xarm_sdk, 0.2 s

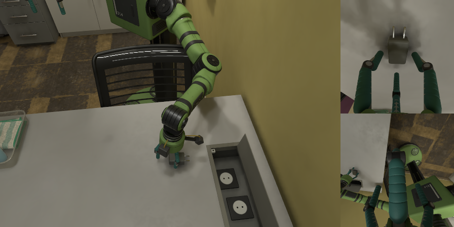R 444 15 1175, 0 0 -100, 0 -100 0, 102. L 469 526 779, 6 -7 -100, 35 94 -5, 72. Camera 812 835 1578, -48 -42 -77, -63 77 -3
right.set_servo_cartesian([443.9, 14.5, 1174.6, -180.0, 0.0, 0.1])
right.set_gripper_position(849)
left.set_servo_cartesian([469.3, 525.9, 779.2, -177.2, 4.5, 159.7])
left.set_gripper_position(599)

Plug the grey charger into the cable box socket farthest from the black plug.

right.set_servo_cartesian([443.8, 14.5, 1174.7, -180.0, 0.0, 0.0])
right.set_gripper_position(850)
left.set_servo_cartesian([469.9, 525.2, 770.2, -177.3, 4.6, 159.6])
